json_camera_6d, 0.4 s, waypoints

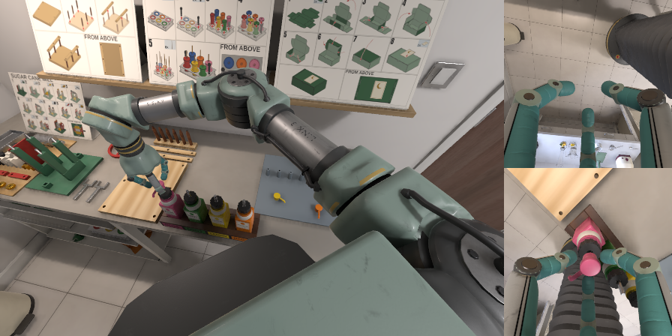R -288 47 570, 1 63 78, 99 -11 8, 36, tips 0 -25 146, 23 13 146, -23 14 146. L -487 97 57, 0 64 77, 88 -36 31, 40, tips 0 28 146, 24 -14 146, -24 -14 146. Head -25 50. Camera 692, 0 -64 -77
{"right": {"position": [-0.288, 0.047, 0.570], "rotation": [-0.136, -0.770, 0.623, 0.991, -0.110, 0.081], "gripper": 0.036, "thumb": [0.000, -0.025, 0.146], "index": [0.023, 0.013, 0.146], "middle": [-0.023, 0.014, 0.146]}, "left": {"position": [-0.487, 0.097, 0.057], "rotation": [-0.472, -0.677, 0.565, 0.882, -0.359, 0.307], "gripper": 0.040, "thumb": [0.000, 0.028, 0.146], "index": [0.024, -0.014, 0.146], "middle": [-0.024, -0.014, 0.146]}, "head": [-0.443, 0.873]}

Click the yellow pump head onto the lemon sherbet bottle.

{"right": {"position": [-0.274, 0.028, 0.552], "rotation": [-0.136, -0.770, 0.623, 0.991, -0.110, 0.081], "gripper": 0.040, "thumb": [0.000, -0.028, 0.147], "index": [0.023, 0.013, 0.147], "middle": [-0.024, 0.014, 0.146]}, "left": {"position": [-0.487, 0.098, 0.056], "rotation": [-0.472, -0.677, 0.564, 0.881, -0.359, 0.307], "gripper": 0.040, "thumb": [0.000, 0.028, 0.147], "index": [0.024, -0.014, 0.147], "middle": [-0.024, -0.014, 0.147]}, "head": [-0.442, 0.873]}
